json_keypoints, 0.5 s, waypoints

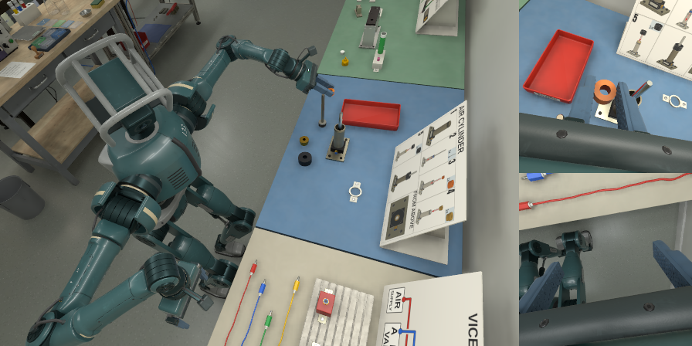R 303 -373 1045, 0 0 -100, 0 -100 0, 110. L 513 402 1093, 82 8 -57, 9 -100 0, 26. Base. Camera 630 -493 1844, -28 53 -80, 95 29 -14
{"right": {"points": [303.4, -372.4, 1165.1, 303.4, -307.5, 1045.1, 303.4, -437.5, 1045.2]}, "left": {"points": [414.9, 392.4, 1161.6, 515.0, 378.9, 1093.0, 510.8, 424.2, 1093.0]}, "base": [0.0, 0.0, 0.000]}

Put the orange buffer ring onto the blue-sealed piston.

{"right": {"points": [303.4, -372.5, 1165.1, 303.4, -307.5, 1045.1, 303.4, -437.5, 1045.1]}, "left": {"points": [463.1, 319.2, 1148.8, 562.1, 321.9, 1080.3, 559.5, 341.9, 1080.3]}, "base": [0.0, 0.1, 0.000]}
